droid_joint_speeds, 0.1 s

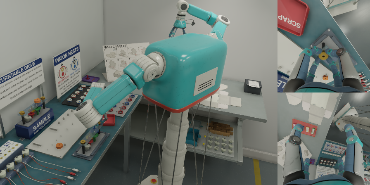R joints 58 88 -27 120 110 -109 -39, 340 -375 438, 1 1 -100, 0 100 1, 126, tips 0 -73 123, 72 0 123, 0 72 123, -72 0 123. L joints 12 59 -37 122 52 -88 79, 302 336 80, 0 0 -100, -87 -50 0, 18, tips 0 14 122, 15 0 122, 0 -18 123, -17 0 123. Torso joints 557. Base. Camera -705 1066 925, 62 -64 -46, -70 -71 5

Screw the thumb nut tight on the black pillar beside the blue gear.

[0.00, 0.00, 0.00, 0.00, 0.00, 0.00, 0.00, 0.00, 0.000, 0.000, 0.000, 0.000, 0.000, 0.000, 0.000, 0.000, 0.000, 0.000, 0.000, 0.000, 0.27, 0.24, -0.40, 0.01, 0.13, 0.28, -1.90, 0.97, 0.000, 0.000, 0.000, 0.000, 0.000, 0.000, 0.000, 0.000, 0.000, 0.000, 0.000, 0.000, 0.000, 0.000, 0.000, 0.00]
